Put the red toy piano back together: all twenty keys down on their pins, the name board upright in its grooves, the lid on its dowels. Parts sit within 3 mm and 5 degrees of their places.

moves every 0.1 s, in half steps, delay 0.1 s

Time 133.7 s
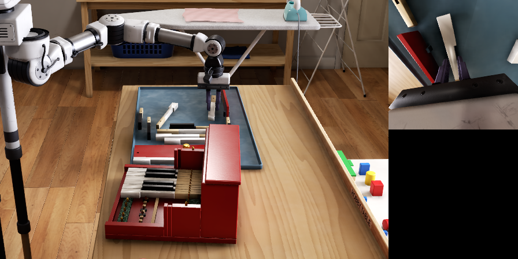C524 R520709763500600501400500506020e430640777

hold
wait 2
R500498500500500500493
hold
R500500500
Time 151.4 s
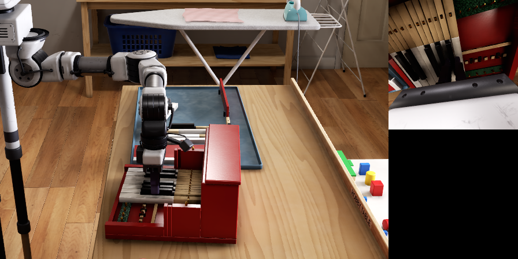C524 R477700599502600500494500400010e464645689

hold
R500500500500500500510
R500500500500500500504
hold
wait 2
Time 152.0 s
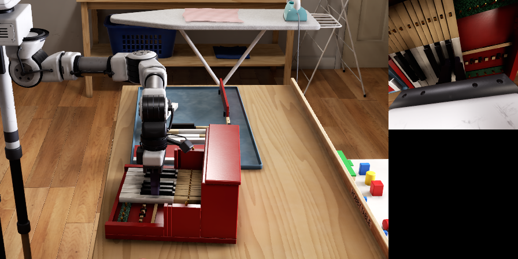C524 R477701599502600500494500400015e464645689

hold
R500494500
R500482500
R500470508
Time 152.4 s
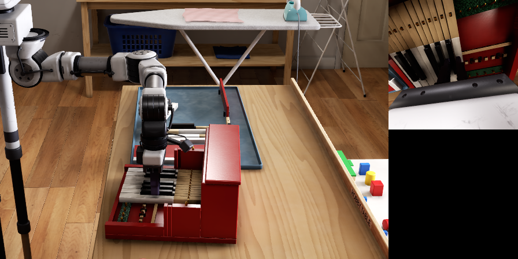C524 R477700599502600500494500400014e464645689

R501466525
R501472552499500502506
R502482584499498502500e509500582
R502494605
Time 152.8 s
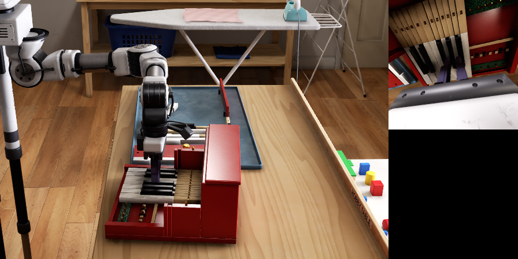C524 R477694607501600500494500400014e464642694

R502500613502496501500
R501504615501496502500
R501504615
R501506615499498502500
